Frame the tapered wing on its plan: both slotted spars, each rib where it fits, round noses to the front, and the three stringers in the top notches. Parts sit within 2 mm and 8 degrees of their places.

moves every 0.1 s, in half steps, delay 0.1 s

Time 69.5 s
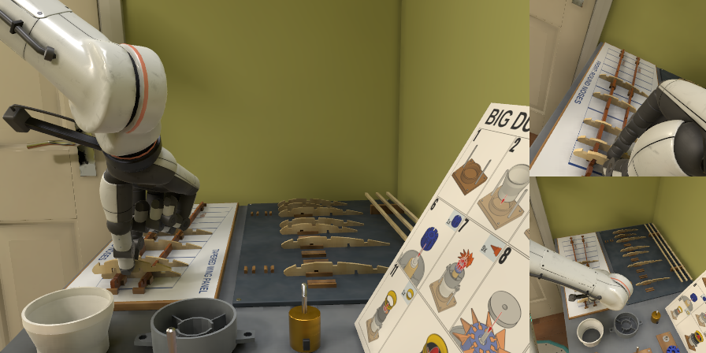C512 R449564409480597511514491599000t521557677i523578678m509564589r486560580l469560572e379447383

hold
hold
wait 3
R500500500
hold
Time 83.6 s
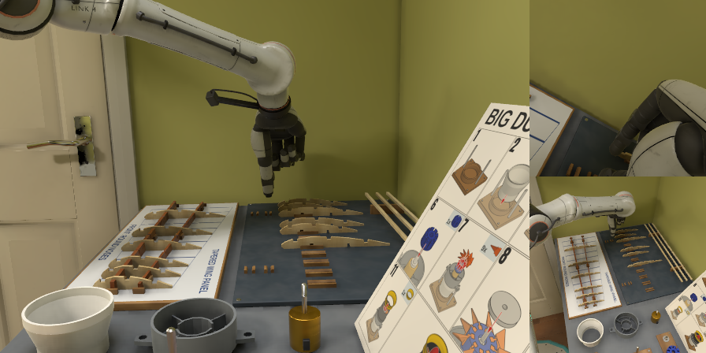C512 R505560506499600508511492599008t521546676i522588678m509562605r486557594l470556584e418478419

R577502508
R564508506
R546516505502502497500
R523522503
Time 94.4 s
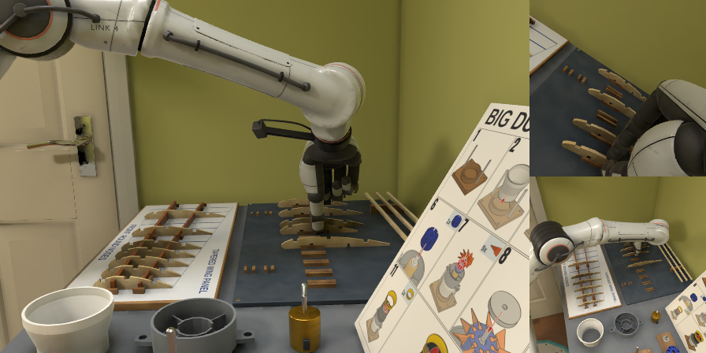C512 R522570468500599511511489599000t521554677i523577679m509562605r486557594l470556584e427482403

R496470499t501508497i501492497m500500495r500500496l501500496
R477456497r500500496
R452452494m500500495r500500496l501501496
R426464489m500500496r500500496l501501496
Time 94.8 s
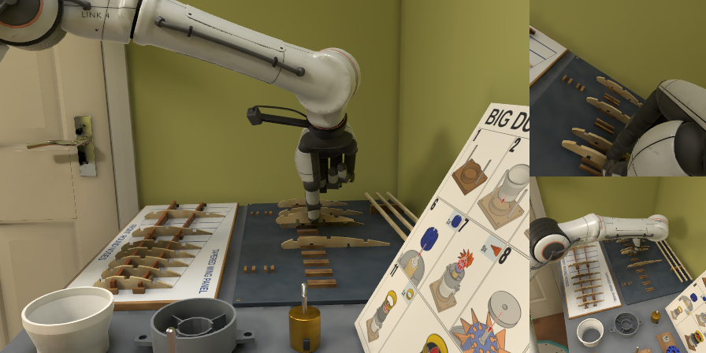C512 R517562468500599511512489599000t521555677i523576678m509562600r486557589l470556580e422475402

R405484486m500500496r500500496
R395496486m500500496r500501496l500501497
R394498485499500502500m500500496r500501496l500501497
R394498485m500500496r499501496l500501497
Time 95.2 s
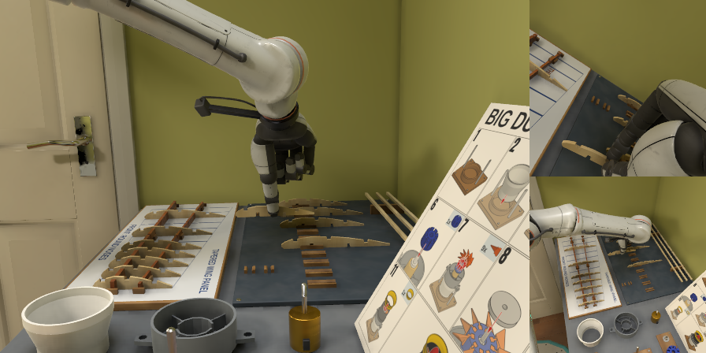C512 R496560465501599511512489599000t521555677i523576678m509562594r487557584l470558576e405459399

R394498485m500500496r499501497l500501497
R394498485
R394498485t501508498m500501497r500502498l500501498
R395500486
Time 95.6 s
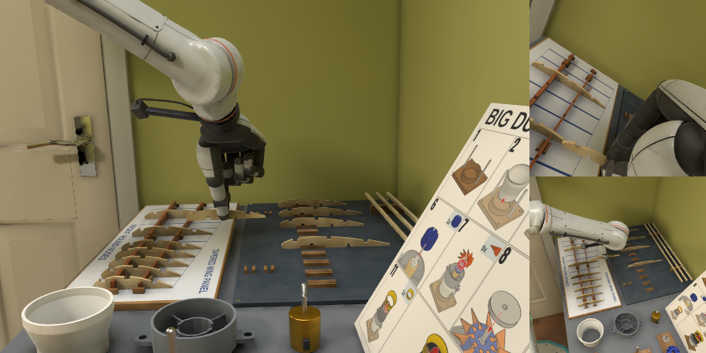C512 R473560461501599511512489599000t521555677i523576678m509563590r486558581l469559573e386450395

R398500485
R411504488r499502499
R430508490
R459516494
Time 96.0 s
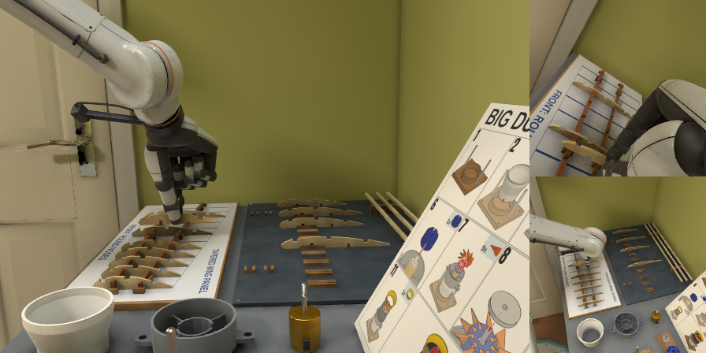C512 R454561459501599511512489599000t521555677i523576678m509564589r486560580l469559572e371446391

R480520497
R494514498
hold
hold
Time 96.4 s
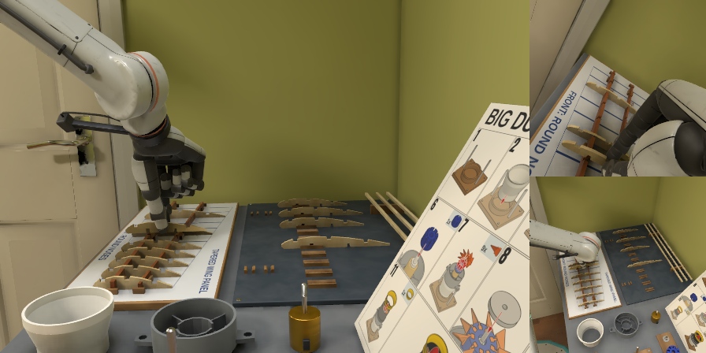C512 R451564459500599511512489599000t521555677i523576678m509564589r485561580l469559572e371446391

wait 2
R500500500
R500504500498500499500
R498508499
R498510499
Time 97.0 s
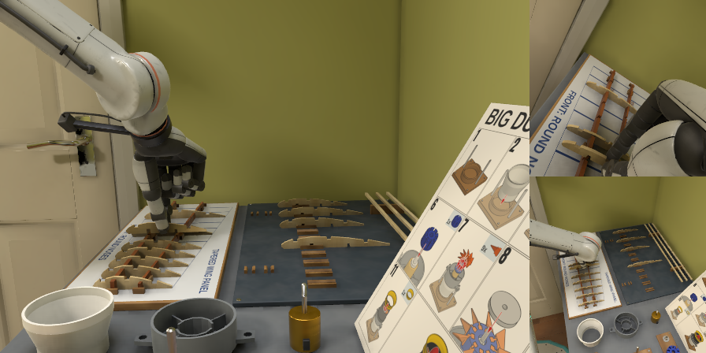C512 R452565459500600510512490599000t521555677i523576678m509564589r485561580l469559572e372446391

R500508497
R500508497
R498510499
R498510499
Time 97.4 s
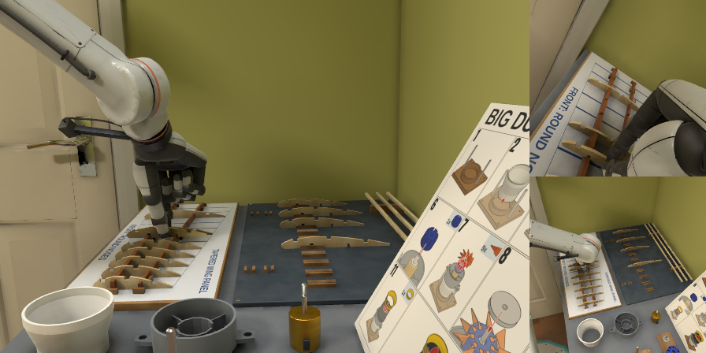C512 R452567459500600510512490599000t521555677i523576678m509564589r485561580l469559572e373446392

R498510499
R500506497
R500502497
hold
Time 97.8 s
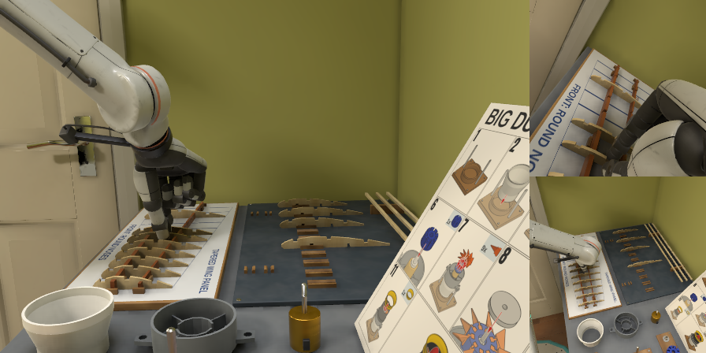C512 R452569459500600510512490599000t521555677i523576678m509564589r485561580l469559572e374446392

hold
R498498499t501504499i501496499
Rt500499500i500499500
Ri500501500
Rt500498500i500502500
Rt500498500i500503500
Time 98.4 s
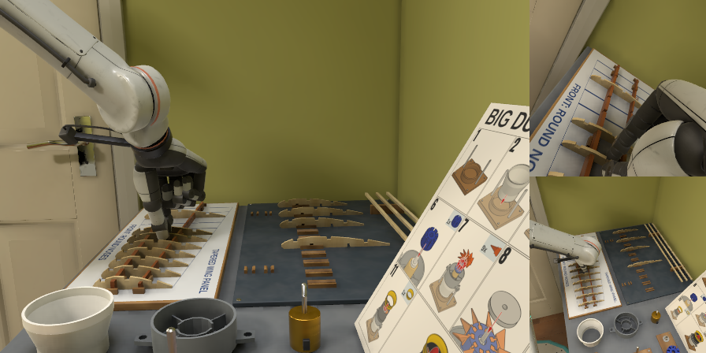C512 R452569459500600510512490599000t521553677i523577679m509564589r485561580l469559572e374446392

Rt500497500i499503500
Rt500493500i499509500m500499506r500500504l501498505
Rr500499506l500498504
Ri499507500m500499511r501495507l501497508
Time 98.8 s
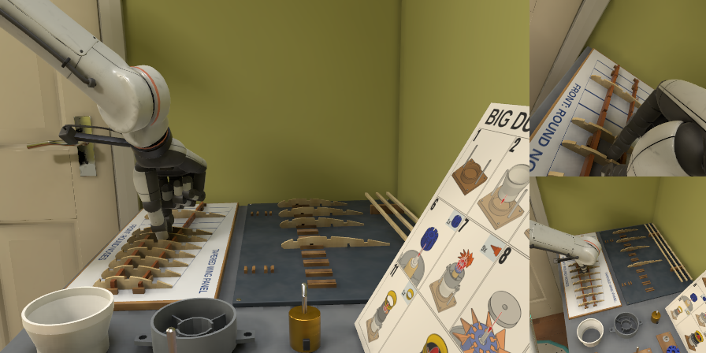C512 R452569459500600510512490599003t521548677i523582678m509563593r486560582l469558574e374446392

Rr500498507l500499505
Rm500502505r500501505
Rm500500503r500501505l500500502
R498490499m500500503r500500503l501500502
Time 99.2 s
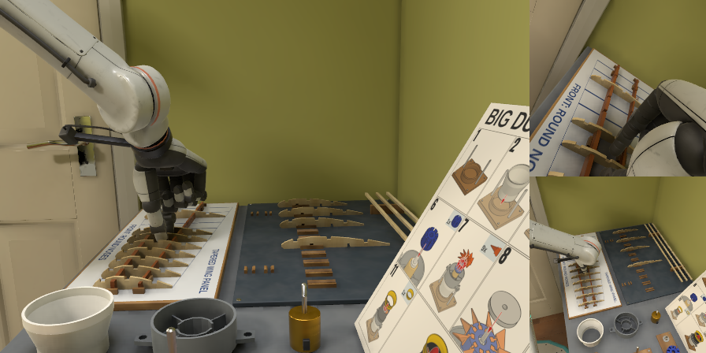C512 R452569459500600510512490599008t521546677i522587679m509563601r486559590l469556581e374446392

R498474499l501500502
R513462502m500500502r500499502l501500502
R538458509m500499502l500500502
R562468514
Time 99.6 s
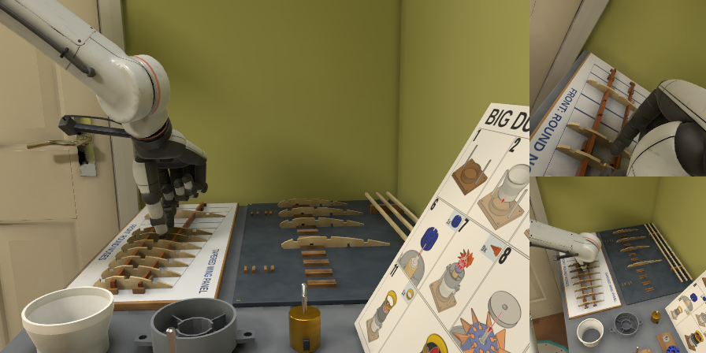C512 R454563459501600510512490599008t521546677i522587679m509562604r486557593l470556583e374446392

R580484518
R590494520l501499501
R590498523
R590498523
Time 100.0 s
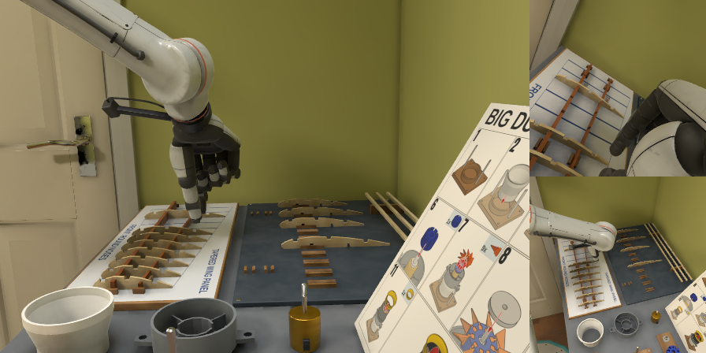C512 R472560464500600509512491599007t521546677i522587679m509562606r486557594l470555585e389451397

R590498523
R593498523
R592498524
R589498522504500498500
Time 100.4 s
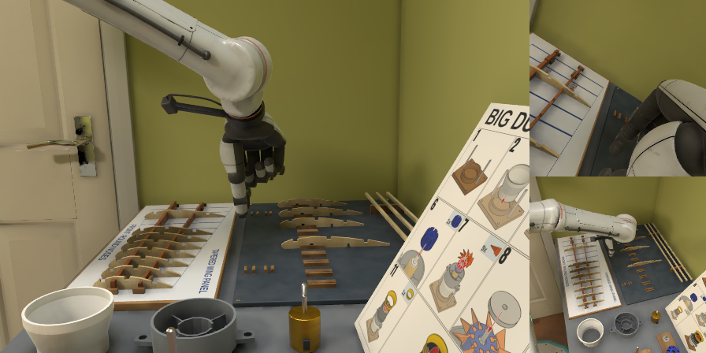C512 R493560469499600509512491599007t521546677i522587679m509562606r486557594l470555585e406461402

R590498523
R589498522
R589498522
R577504518
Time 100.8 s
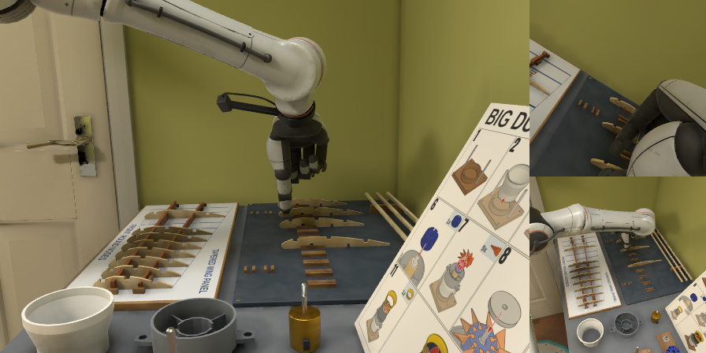C512 R513560475498599510511490599007t521546677i522587679m509562606r486557594l470555585e421475406

R561512516
R537518511
R518520503
R504514498
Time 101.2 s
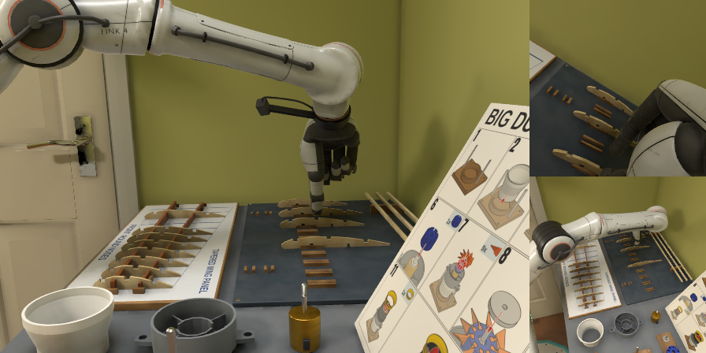C512 R524563478499599510511490599007t521546677i522587679m509562606r486557594l470555585e429486408

R500504497
R498498499
hold
hold
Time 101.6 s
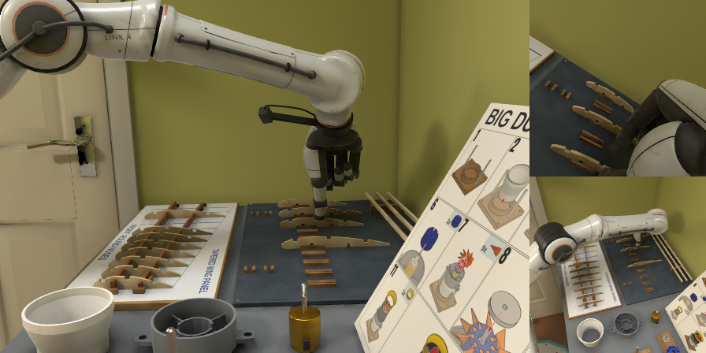C512 R525565478500599511511489599007t521546677i522587679m509562606r486557594l470555585e429486408

R498510499t500506500i501494500
R498522499
R498524499t500506500i501493500
R498514499t500506500i501493500
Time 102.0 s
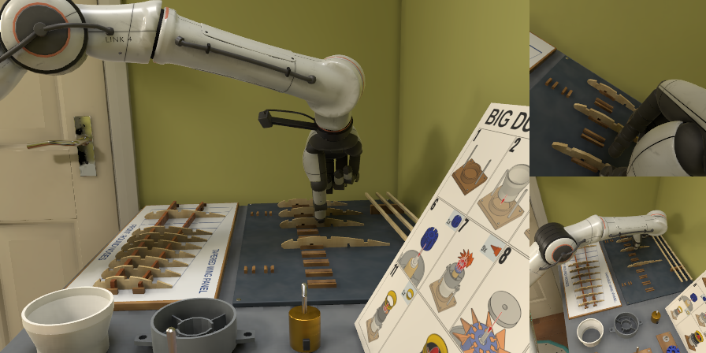C512 R525568478500599511511490599000t521551677i523582679m509562606r486557594l470555585e430487408

R498504499t500505500i501494500
Rt500506500i501494500
Rt500502499i500497499
Rt500505497i500493497m500500498r500500498l500501498
